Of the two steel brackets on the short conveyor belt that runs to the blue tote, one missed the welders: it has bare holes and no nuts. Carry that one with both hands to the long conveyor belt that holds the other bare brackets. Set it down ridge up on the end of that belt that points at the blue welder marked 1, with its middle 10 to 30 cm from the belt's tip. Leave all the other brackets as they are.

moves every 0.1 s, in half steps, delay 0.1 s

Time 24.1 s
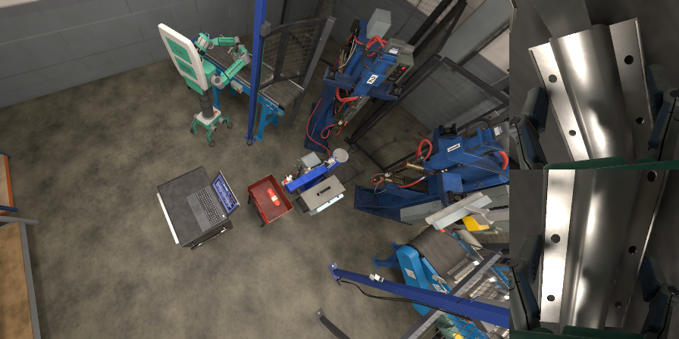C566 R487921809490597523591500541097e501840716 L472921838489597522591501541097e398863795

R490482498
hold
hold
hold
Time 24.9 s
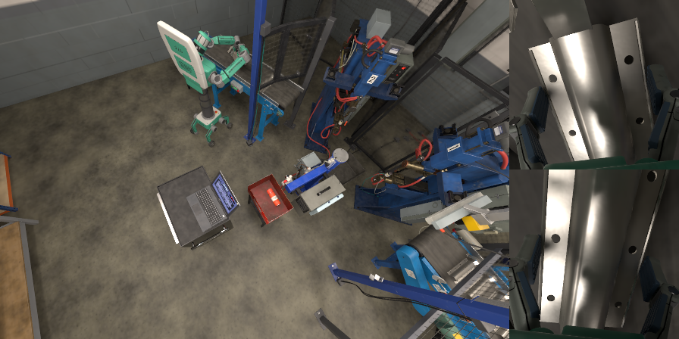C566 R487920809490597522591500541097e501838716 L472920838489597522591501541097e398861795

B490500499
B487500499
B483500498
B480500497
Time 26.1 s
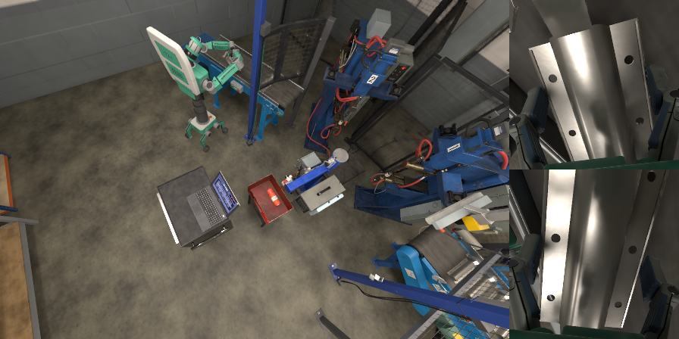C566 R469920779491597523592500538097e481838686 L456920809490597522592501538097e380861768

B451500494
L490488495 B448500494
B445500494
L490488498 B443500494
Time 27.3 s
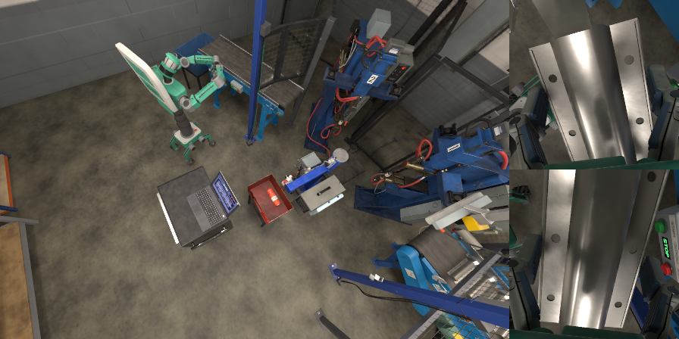C566 R426920712492597523594500533097e432838619 L414920743491597523594501533097e336860707

B426500491
B425500491
B423500491
B423500492
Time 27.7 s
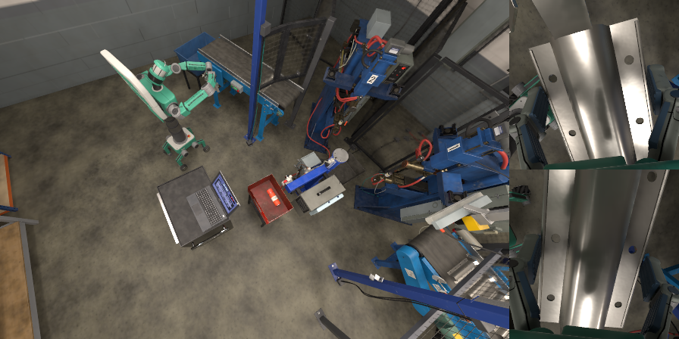C566 R407920685492597524595500530097e410838592 L396920716492597523595501530097e317860682

B423500492
B422501491
B421501491
B421500491
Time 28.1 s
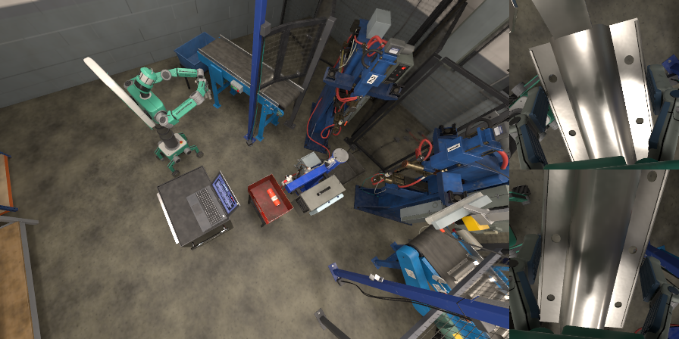C566 R386920658493597524596500528097e387838565 L376920689492597523596501528097e296860658

B421500491
B422500491
B422500491
B423500491
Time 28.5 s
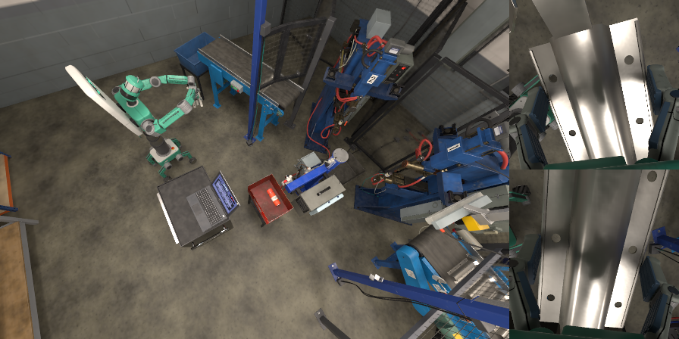C566 R364920631494597524597500525097e363838538 L355920663493597524597501525097e275860633

B423500491
B423500491
B424500492
B426500492
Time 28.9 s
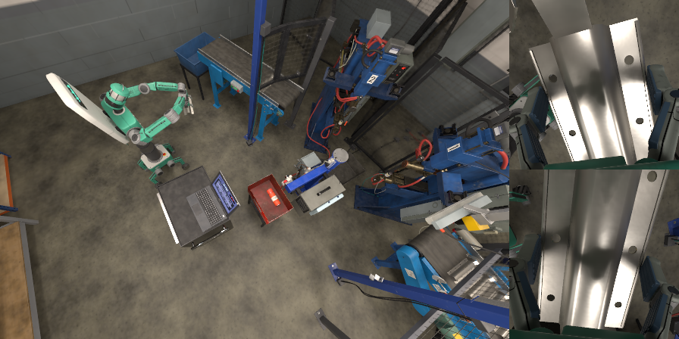C566 R343920606494597524597500523097e340838512 L335920637493597524597501523097e253860610

B427500492
B429500492
B430500492
B433500492
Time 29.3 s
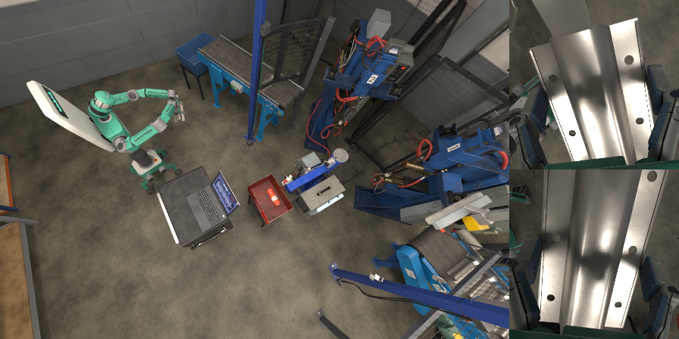C566 R322920582495597524598500521097e316838489 L314920614494597524598501521097e233861588

B434500492
B436500493
B438500493
B441500493
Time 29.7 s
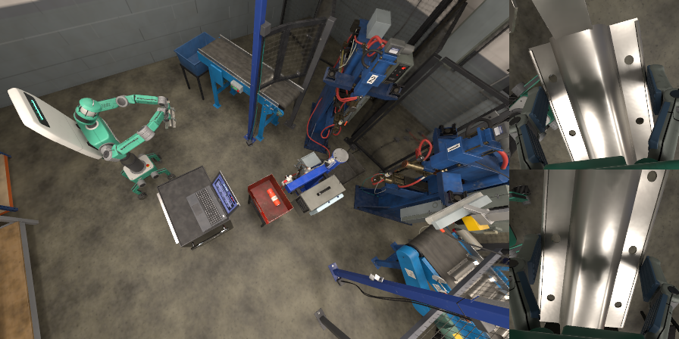C566 R303919561496597524598500518097e295838469 L296920593495597524598501518097e214860570

B443500493
B445500494
B448500494
B451500495
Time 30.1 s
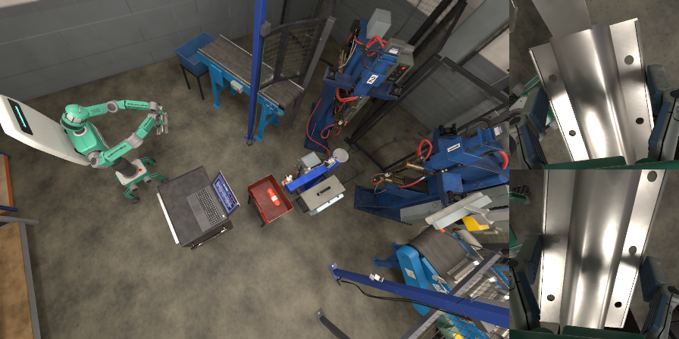C566 R286920544496597524599500516097e277838451 L280920576495597524599501517097e197861554

B454500495
B457500495
B460500495
B463500496
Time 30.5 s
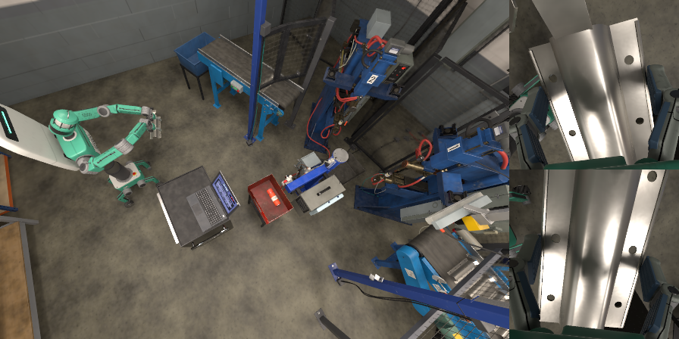C566 R273919530496597525599500515097e262838438 L267920563495597524599501515097e184860542

B466500496
B470500497
B473500497
B476500497
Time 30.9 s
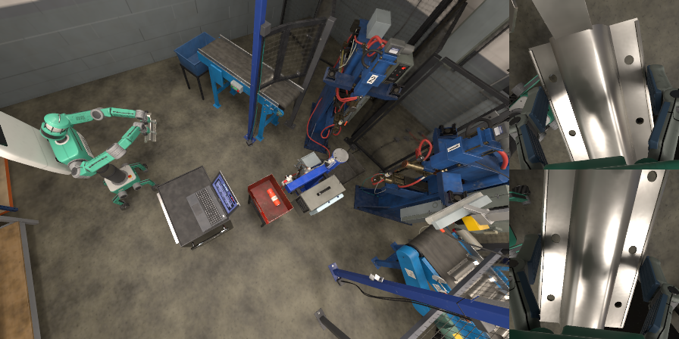C566 R263920521497597524599500514097e251838428 L257920553496597524599501514097e174861533

B480500498
B484500498
B487500498
B490500499
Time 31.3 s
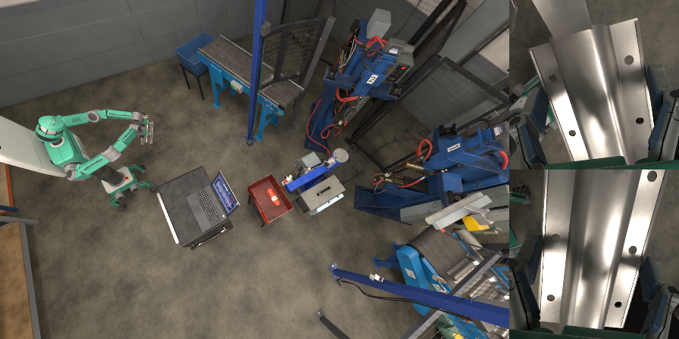C566 R258920516497597525599500513097e245838423 L252920548496597524599501513097e169861528

B494500500
hold
hold
hold
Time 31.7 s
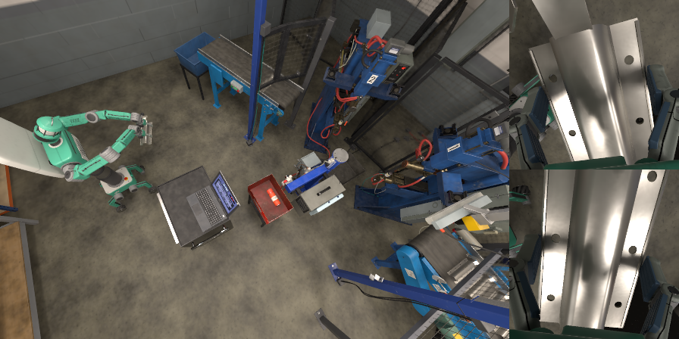C566 R256920515497597524599500513097e244838422 L251920547496597524599501513097e168861527

hold
hold
R496496498500500500500 L490496498500500500500
B498497500
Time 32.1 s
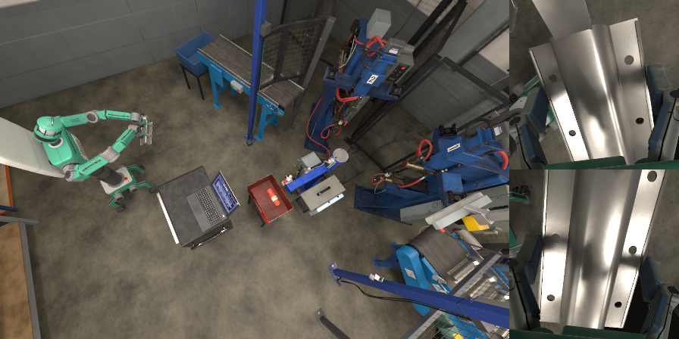C566 R256920515497597524599500513097e244838422 L251920547496597524599501513097e168861527

R497494500 B496494500
B494491500
B492489500
R497490497 L490490495 B490485500
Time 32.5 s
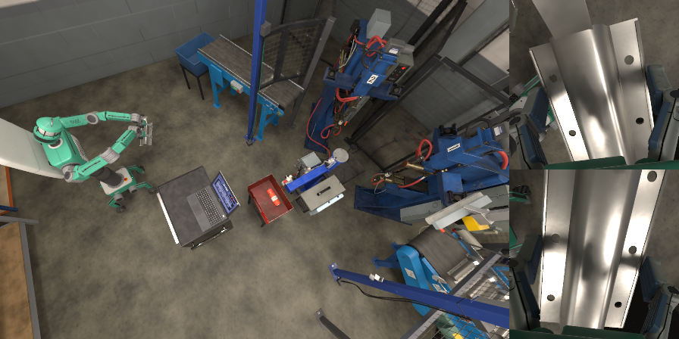C566 R256920511497597524599500513097e244838418 L251920543496597524599501513097e168862522

B488482500
B486480500
B484478500
B482474500
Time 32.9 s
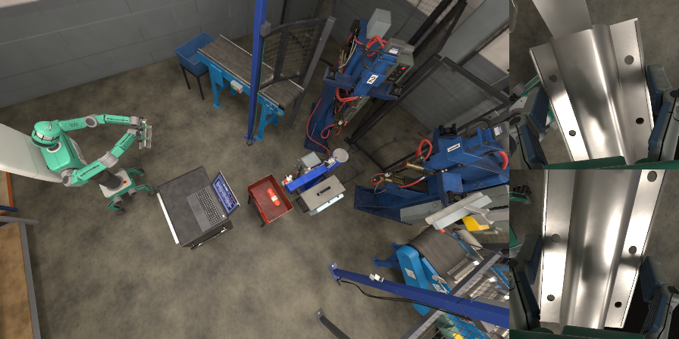C566 R257920501497597524599500513097e245838408 L252920533496597524599501513097e168861512

B480471499
B478469499
B476466500
L490492495 B475464500
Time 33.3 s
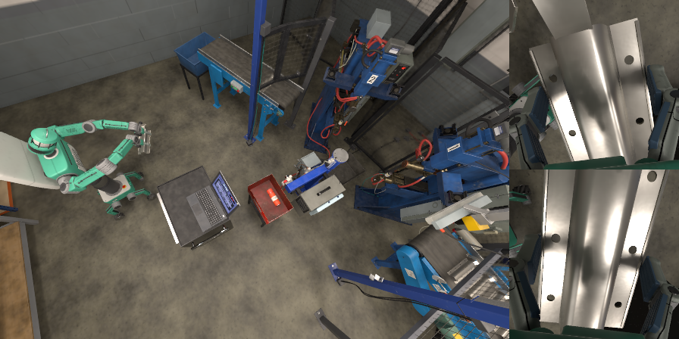C566 R257920485497597524599500513097e245838392 L252920517496597524599501513097e169861497

B473461500
B472459499
B470457500
B468454500
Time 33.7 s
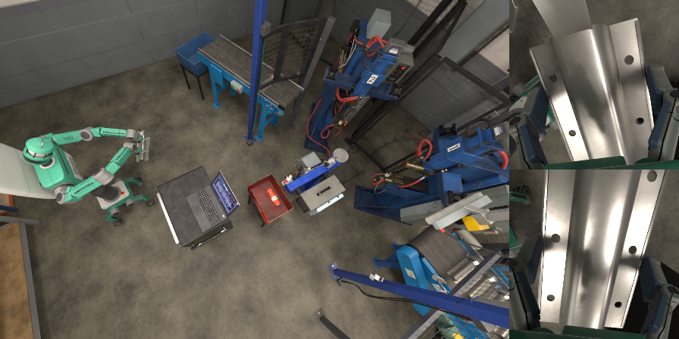C566 R258920464497597524599500513097e246838371 L253920496496597524599501513097e170861476

B467452499
B466450499
B465449500
R497494497 B464447500
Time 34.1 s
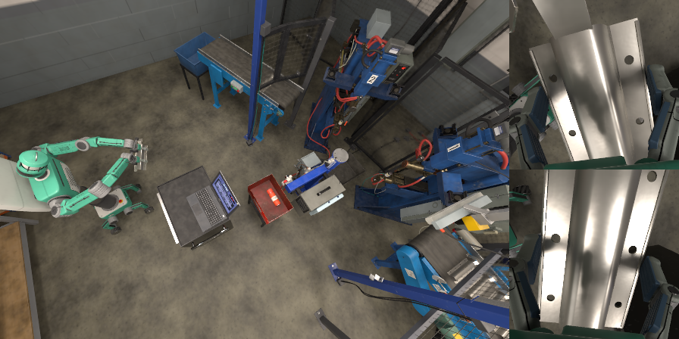C566 R259920438497597524599500513097e247838345 L254920470496597524599501513097e171861450

B462445499
B460443499
B460442500
B459441500
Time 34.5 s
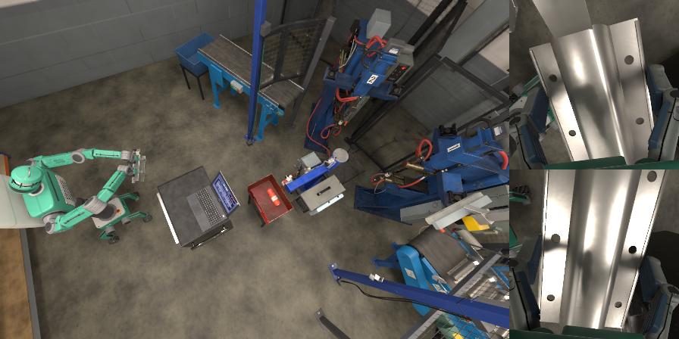C566 R260919409497597524599500513097e247838316 L255920441496597524599501513097e172861421

B459440499
B458439499
B457438500
B456437500
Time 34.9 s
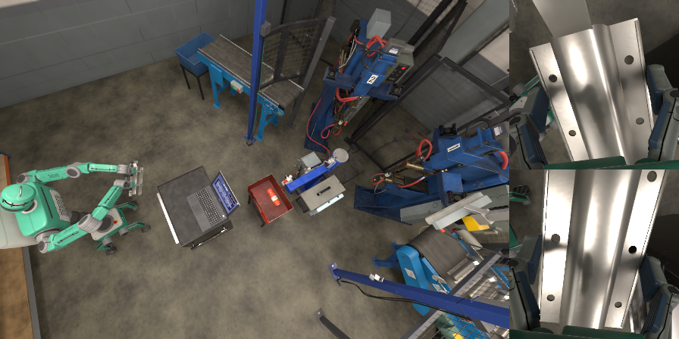C566 R261920377497597524599500513097e248838284 L256920409496597524599501513097e173861389

B456436499
B456436499
B455436499
B456436499
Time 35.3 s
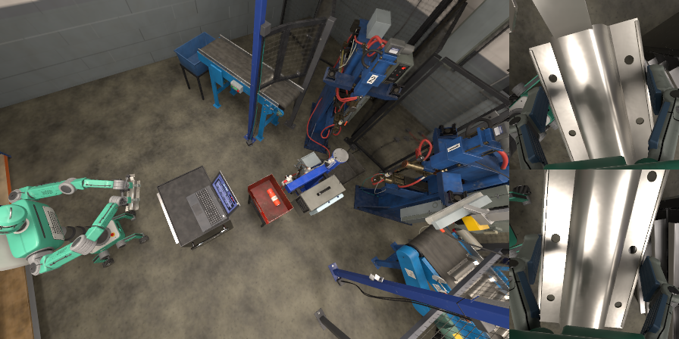C566 R262920343497597524599500512097e249838251 L257920376496597524599501512097e174861356

B456436500
B455436500
B455436499
B455435499
